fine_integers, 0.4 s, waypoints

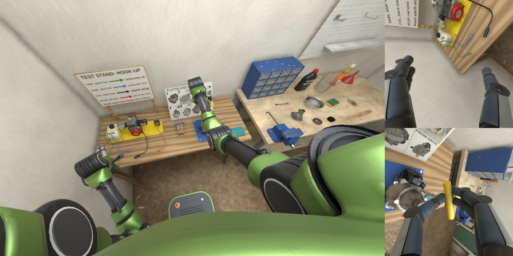R 724 -265 1144, 29 -69 -66, 27 -60 75, 7, tips 0 -13 144, 12 11 146, -12 12 146. L 425 386 1148, 69 33 -65, -58 -28 -76, 126, tips 0 75 145, 12 -74 147, -12 -74 147. Base. Head -12 58. Camera 100 -13 1834, 52 -11 -85, -21 -98 0
72382,-26507,114415,22521,4711,1931,731,0,-1300,14450,1152,1122,14617,-1151,1159,14572,42464,38567,114768,-19831,12484,-5797,12610,0,7518,14543,1151,-7407,14654,-1152,-7406,14655,0,0,0,-2081,10136

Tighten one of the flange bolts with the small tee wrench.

72547,-26981,114428,22910,92,-226,1210,0,-1611,14490,1152,1398,14651,-1152,1440,14610,42527,38548,114756,-19834,12487,-5803,12610,0,7519,14542,1151,-7410,14652,-1151,-7410,14652,12,5,0,-2085,10136
